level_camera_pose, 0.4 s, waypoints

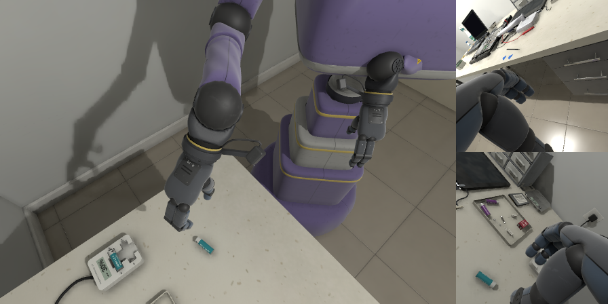R -67 439 180, 0 100 0, -63 1 -77, 47, tips 17 9 106, 26 71 107, 7 71 107. L 320 533 385, 0 100 0, 11 0 99, 83, tips 17 11 104, 26 -92 107, 7 -92 107. Camera 1360, -1 82 57, 100 2 0
R483610295500600500437501423047t500500500i500500500m500500500 L580633346500600500511500599083t500500500i500500500m500500500

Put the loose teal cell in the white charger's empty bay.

R483626295500600500437501423048 L580649346500600500511500599083
